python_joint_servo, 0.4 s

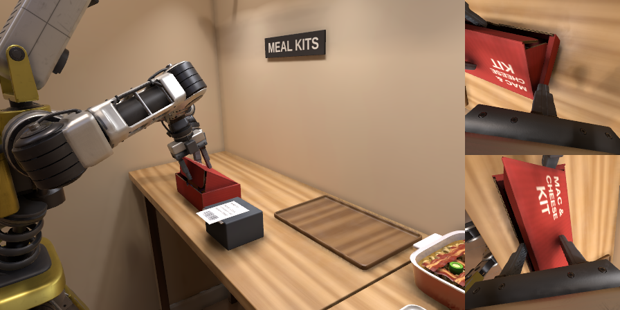R joints 108 -7 -116 76 -83 68 -1, 485 76 967, 30 -5 -95, 94 -14 30, 65. L joints 78 35 -76 62 96 -86 17, 558 200 941, -4 -32 -95, 15 94 -32, 0. Torso joints 423. Base. Camera -23 -834 1311, 56 78 -28, 80 -59 -7
right.servo_j([1.885, -0.115, -2.020, 1.326, -1.444, 1.183, -0.020])
right.gripper.move(0.065)
left.servo_j([1.367, 0.604, -1.319, 1.086, 1.670, -1.509, 0.300])
left.gripper.move(0.000)
torso.move(0.423)
base.move(0.000, 0.000, 0.000)

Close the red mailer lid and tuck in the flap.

right.servo_j([1.831, -0.099, -1.956, 1.241, -1.314, 1.261, -0.153])
right.gripper.move(0.064)
left.servo_j([1.357, 0.600, -1.327, 1.081, 1.660, -1.497, 0.301])
torso.move(0.422)
